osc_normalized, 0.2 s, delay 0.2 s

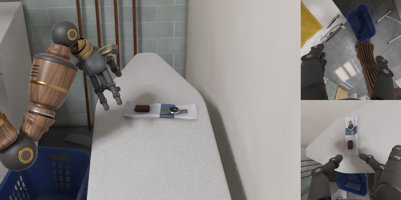R 546 -348 1029, 57 -24 -79, -71 -62 -33, 42, tips 0 -30 145, 23 101 131, 0 29 146, -23 102 129. L 436 370 1168, 0 0 -100, 0 -100 0, 126, tips 0 76 145, 23 -74 147, 0 -74 147, -23 -74 147. Camera -301 -1264 1755, 62 57 -54, 67 -74 -1

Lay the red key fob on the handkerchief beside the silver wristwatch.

[-0.003, -0.015, 0.002, 0.000, 0.000, -0.003, 0.33, 0.000, 0.000, 0.000, 0.000, 0.000, 0.000, 0.000, 0.000, 0.000, 0.000, 0.000, 0.000, 0.013, -0.009, 0.000, 0.000, 0.000, -0.007, -1.00, 0.000, 0.000, 0.000, 0.000, 0.000, 0.000, 0.000, 0.000, 0.000, 0.000, 0.000, 0.000]
